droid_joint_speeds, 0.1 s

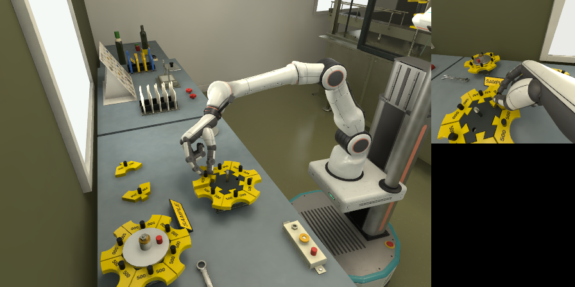R joints 5 23 77 35 62 -37, 761 151 104, -6 64 -76, 99 12 2, 0, tips 31 53 178, 31 83 175, 8 57 91, -14 53 83, -30 53 77. Torso joints 277. Camera 894 895 700, -19 -82 -55, -97 24 -3

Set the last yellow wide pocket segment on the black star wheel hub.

[0.00, 0.03, -0.01, 0.02, -0.02, -0.02, 1.00, 0.000, 0.000, 0.000, 0.000, 0.000, 0.000, 0.000, 0.000, 0.000, 0.000, 0.000, 0.000, 0.000, 0.000, 0.000, 0.000]
